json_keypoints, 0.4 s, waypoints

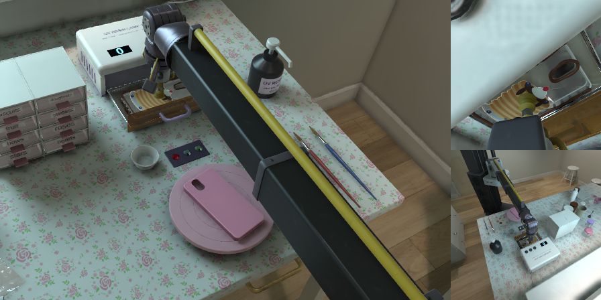R 739 -753 22, 0 0 -100, -95 -31 0, 0. Camera 498 93 856, 6 -66 -75, -96 -24 14
{"arm": {"points": [739.3, -752.2, 142.1, 748.8, -749.5, 22.1, 729.8, -755.7, 22.1]}}

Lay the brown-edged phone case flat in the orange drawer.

{"arm": {"points": [739.3, -752.2, 143.0, 767.9, -743.5, 22.9, 710.8, -761.8, 23.0]}}
